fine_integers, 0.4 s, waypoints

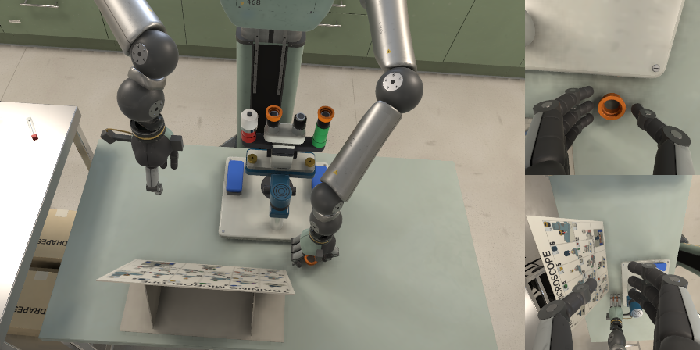R 603 -227 387, 1 0 -100, -100 0 -1, 45, tips 0 -32 145, 23 31 146, 0 31 146, -23 31 147. L 616 146 22, 0 0 -100, 1 100 0, 55, tips 0 37 145, 23 -36 147, 0 -36 146, -23 -36 147. Base. Camera 1100 -31 1182, -54 2 -84, -4 100 5
60312,-22699,38742,-22149,22230,-155,4516,0,-3220,14489,2303,3089,14647,0,3066,14647,-2303,3084,14677,61566,14646,2155,-97,-31379,-52,5495,0,3715,14482,2303,-3564,14662,0,-3550,14638,-2303,-3563,14650,0,0,0

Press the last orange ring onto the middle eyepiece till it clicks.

60282,-22661,38785,-22152,22231,-161,4561,0,-3234,14483,2303,3030,14667,0,3103,14733,-2303,3059,14697,61567,14730,2227,-98,-31407,-69,5033,0,3365,14482,2303,-3214,14662,0,-3250,14638,-2303,-3213,14650,62,32,2
